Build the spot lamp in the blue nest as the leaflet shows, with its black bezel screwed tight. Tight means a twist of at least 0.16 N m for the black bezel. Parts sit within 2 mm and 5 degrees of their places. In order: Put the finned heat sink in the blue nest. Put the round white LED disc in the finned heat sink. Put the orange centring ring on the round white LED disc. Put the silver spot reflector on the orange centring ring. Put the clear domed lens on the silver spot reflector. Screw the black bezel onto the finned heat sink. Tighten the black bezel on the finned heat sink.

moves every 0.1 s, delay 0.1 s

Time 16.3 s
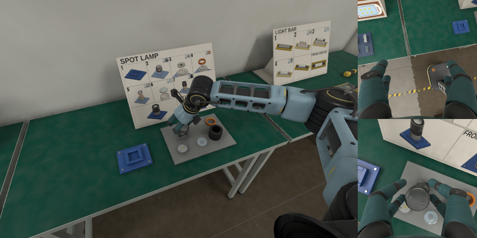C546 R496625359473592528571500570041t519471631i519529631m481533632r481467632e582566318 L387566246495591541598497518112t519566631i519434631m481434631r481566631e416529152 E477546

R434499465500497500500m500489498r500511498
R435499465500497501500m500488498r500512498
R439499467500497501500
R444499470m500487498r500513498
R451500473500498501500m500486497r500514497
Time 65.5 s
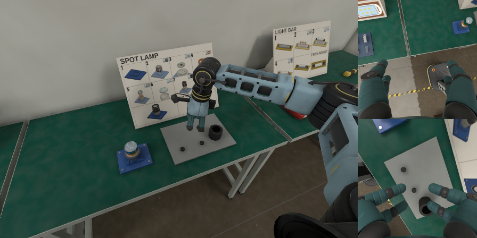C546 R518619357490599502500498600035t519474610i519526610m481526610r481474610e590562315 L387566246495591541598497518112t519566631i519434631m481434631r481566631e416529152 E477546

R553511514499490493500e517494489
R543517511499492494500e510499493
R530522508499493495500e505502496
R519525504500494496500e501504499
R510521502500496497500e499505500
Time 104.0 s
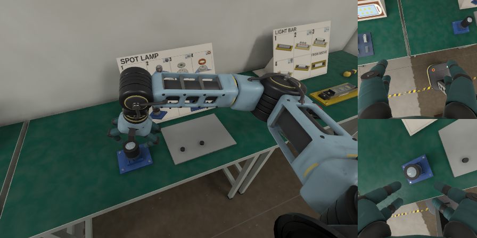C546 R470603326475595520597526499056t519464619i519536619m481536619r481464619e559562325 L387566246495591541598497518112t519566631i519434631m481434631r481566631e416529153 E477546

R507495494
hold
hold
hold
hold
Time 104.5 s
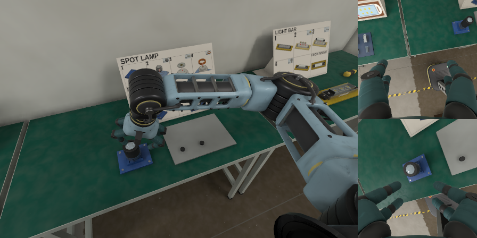C546 R472602325474594521596527499056t519464619i519536619m481536619r481464619e561562325 L387566246495591541598497518112t519566631i519434631m481434631r481566631e416529153 E477546

hold
R502499500
hold
hold
hold
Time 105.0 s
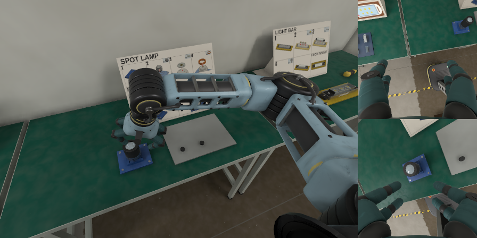C546 R472602325474594521596527499056t519464619i519536619m481536619r481464619e561562325 L387566246495591541598497518112t519566631i519434631m481434631r481566631e416529153 E477546

hold
hold
hold
hold
hold
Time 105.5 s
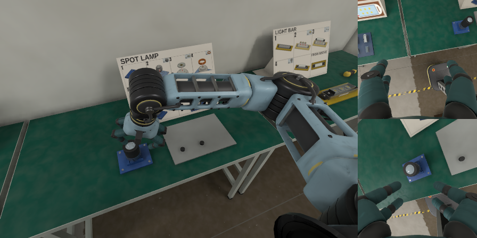C546 R472602325474594521596527499056t519464619i519536619m481536619r481464619e561562325 L387566246495591541598497518112t519566631i519434631m481434631r481566631e416529153 E477546

done
